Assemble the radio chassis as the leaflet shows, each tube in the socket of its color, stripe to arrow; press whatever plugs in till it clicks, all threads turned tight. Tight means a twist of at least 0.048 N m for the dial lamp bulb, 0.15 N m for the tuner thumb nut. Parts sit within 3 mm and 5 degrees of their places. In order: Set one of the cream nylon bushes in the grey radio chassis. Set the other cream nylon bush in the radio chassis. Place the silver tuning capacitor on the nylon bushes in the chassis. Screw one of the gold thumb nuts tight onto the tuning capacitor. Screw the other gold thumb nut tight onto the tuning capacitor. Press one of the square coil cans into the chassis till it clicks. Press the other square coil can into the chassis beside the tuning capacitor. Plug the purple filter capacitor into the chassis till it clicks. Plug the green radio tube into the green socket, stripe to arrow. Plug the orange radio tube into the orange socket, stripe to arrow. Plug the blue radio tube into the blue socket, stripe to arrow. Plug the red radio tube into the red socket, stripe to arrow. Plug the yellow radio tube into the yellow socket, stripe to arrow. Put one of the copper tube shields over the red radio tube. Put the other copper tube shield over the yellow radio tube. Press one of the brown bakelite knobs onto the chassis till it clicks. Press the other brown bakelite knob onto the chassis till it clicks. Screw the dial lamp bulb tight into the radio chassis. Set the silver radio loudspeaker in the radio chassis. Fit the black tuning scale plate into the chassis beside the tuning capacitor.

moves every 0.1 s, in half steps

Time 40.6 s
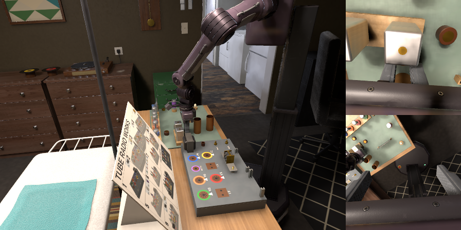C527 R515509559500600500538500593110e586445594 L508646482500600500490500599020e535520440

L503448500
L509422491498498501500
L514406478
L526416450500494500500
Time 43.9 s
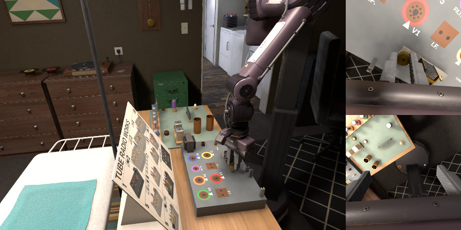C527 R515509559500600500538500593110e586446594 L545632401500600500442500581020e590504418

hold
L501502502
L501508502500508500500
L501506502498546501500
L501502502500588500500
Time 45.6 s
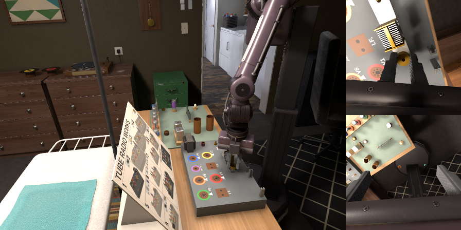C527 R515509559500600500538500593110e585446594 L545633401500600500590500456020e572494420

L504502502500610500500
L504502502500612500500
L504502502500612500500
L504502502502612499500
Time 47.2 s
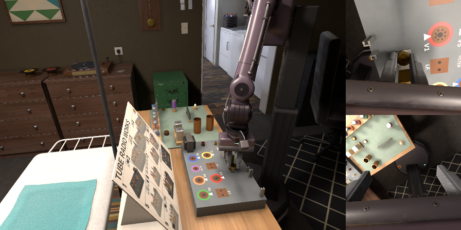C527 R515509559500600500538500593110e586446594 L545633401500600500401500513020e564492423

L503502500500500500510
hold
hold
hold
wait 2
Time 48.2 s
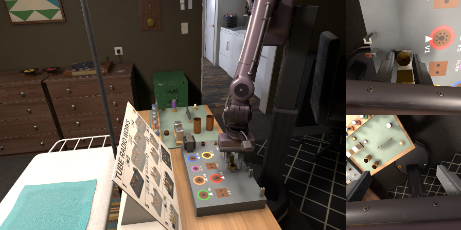C527 R515509559500600500538500593110e586446594 L545633401500600500400500500030e564492423

L503498500500400500500
L501498502498388501500
L503498500498386501500e515506494
L503498500500384500500
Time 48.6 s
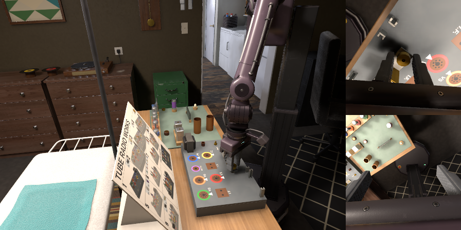C527 R515509559500600500538500593110e586446594 L545633401500600500431500428030e566493422

L501498502500384500500
L504498502500386500500
L502498503500386500500
L503498500500384500500e514508495
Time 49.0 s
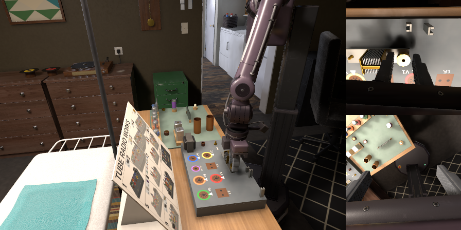C527 R515509559500600500538500593110e586446594 L545633401500600500501500400030e569493421

L503498500500384500500
L503498500500384500500
L501498502500386500500
L503498500499386498500e518512494
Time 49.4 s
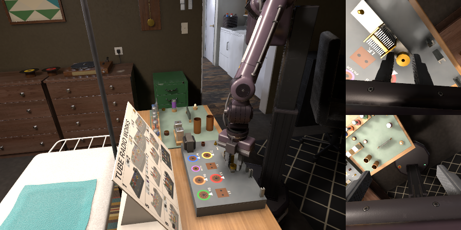C527 R515509559500600500538500593110e585446594 L545633401500600500584500446030e572494420

L503498500499386498500
L501498502500384500500
L504498502500384500500
L503498500498386501500
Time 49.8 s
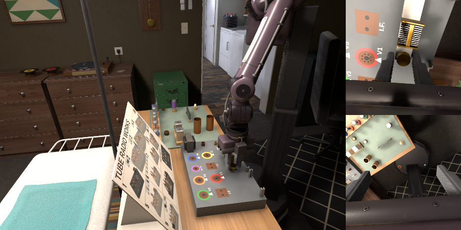C527 R515509559500600500538500593110e585445594 L545633401500600500595500531030e576496419

L501498502498386501500e519512496
L504498502500384500500
L501498502500384500500
L503498500500386500500e522520497
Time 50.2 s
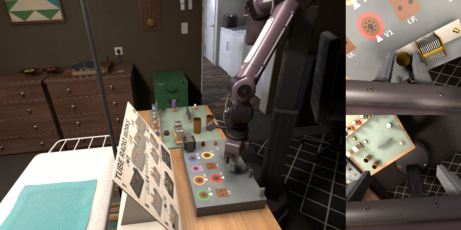C527 R515509559500600500538500593110e585445594 L545633401500600500537500593030e581499418

L503498500500386500500
L503498500500384500500
L503498500500386500500e528526497
L501498502500386500500
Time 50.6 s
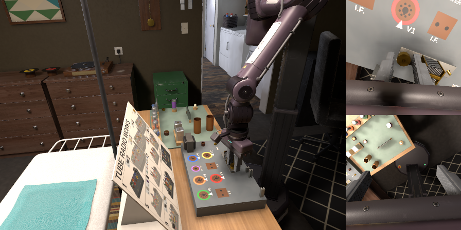C527 R515509559500600500538500593110e585446594 L545633401500600500452500588030e588503418

L501498502500386500500
L503496500500386500500
L503498500500392500488
L502498503500434500500
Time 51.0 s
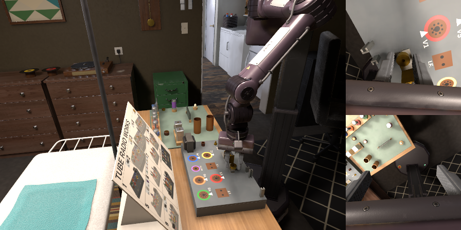C527 R515509559500600500538500593110e585446594 L545633401500600500402500521030e594509418

L504498502500478500500
hold
hold
hold
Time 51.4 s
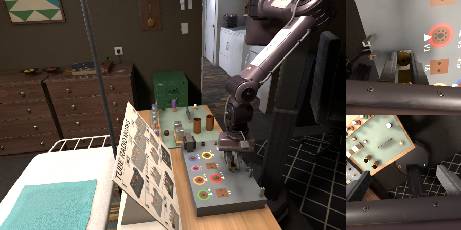C527 R515509559500600500538500593110e585446594 L545633401500600500401500511021e595510418

L501498502500508500500
L503498500500550500500e484490499
L503498500500594500500
L503498500500614500500
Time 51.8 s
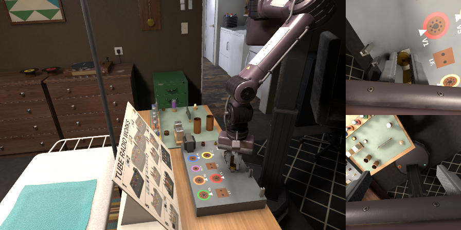C527 R515509559500600500538500593110e585446594 L545633401500600500412500547021e592507418

L503498500500616500500
L503498500500616500500
L503498500500618500500e471482501
L503498500500618500500
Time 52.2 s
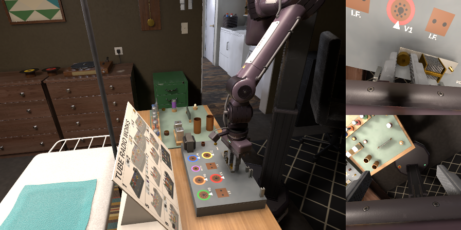C527 R515509559500600500538500593110e585446594 L545633401500600500481500598021e585501418

L503498500501618502500
L503498500500616500500
L503498500500616500500
L503498500500618500500
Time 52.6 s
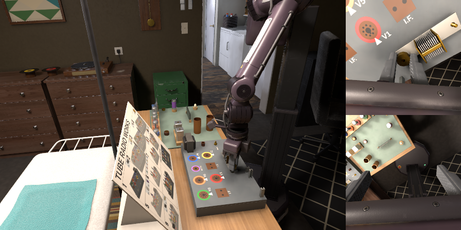C527 R515509559500600500538500593110e585446594 L545633401500600500565500576021e579497419

L503498500500618500500e478494503
L503498500500616500500
L503498500500618500500
L503498500500618500500
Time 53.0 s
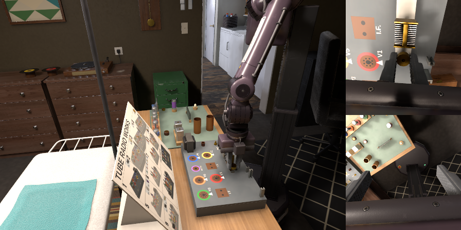C527 R515509559500600500538500593110e585445594 L545633401500600500600500496021e574495420

L503498500500618500500
L503498500500616500500e485500503
L503498500501616502500
L503498500501618502500
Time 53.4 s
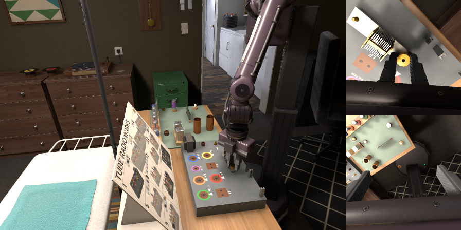C527 R515510559500600500538500593110e585446594 L545633401500600500560500420021e571494420

L503498500500618500500
L503498500500618500500
L504498502500618500500e490500503
L504498502500616500500
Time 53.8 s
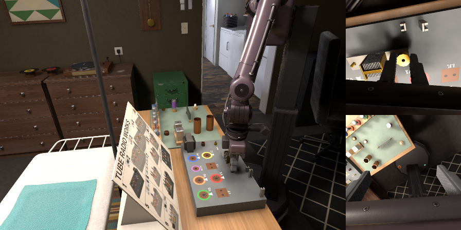C527 R515509559500600500538500593110e585445594 L545633401500600500474500403021e568493421

L504498502501616502500
L504498502501618502500
L504498502500618500500
L504498502500618500500
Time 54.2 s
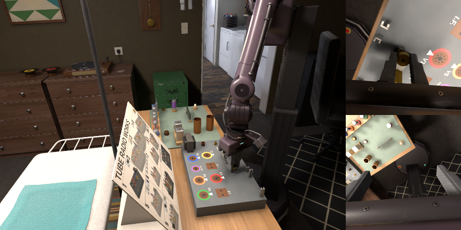C527 R515509559500600500538500593110e585445595 L545633401500600500408500460021e565492422

L504498502500610500500
L504498502500568500500e500502500
hold
hold
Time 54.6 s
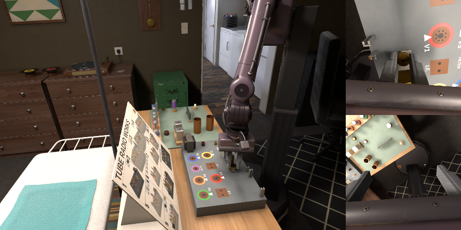C527 R515509559500600500538500593110e585445595 L545633401500600500401500512021e564492423

hold
L504496502500500500509
hold
hold
hold
